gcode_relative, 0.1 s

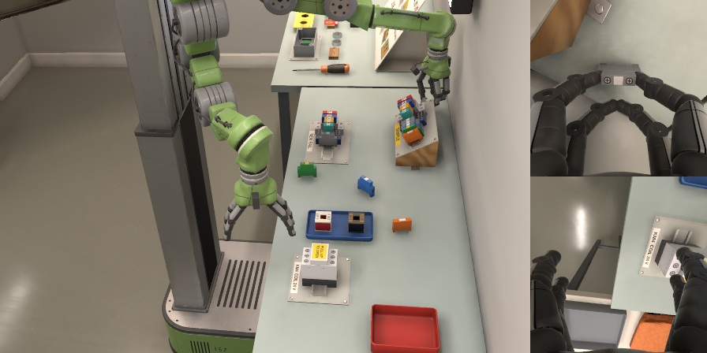R 241 -493 145, 0 0 -100, 98 19 0, 126, tips 18 -74 147, 18 74 147, -18 74 147, -18 -74 147. L 670 254 47, 0 0 -100, -53 85 0, 36, tips 19 24 146, 18 -28 147, -18 -6 145, -18 3 145. Base. Camera 487 -1551 1142, -16 77 -62, 99 15 -7

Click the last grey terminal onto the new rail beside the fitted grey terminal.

T2 G91 G1 X-0.2 Y-0.5 Z1.2 A0.0 B0.0 C0.0 S21.3
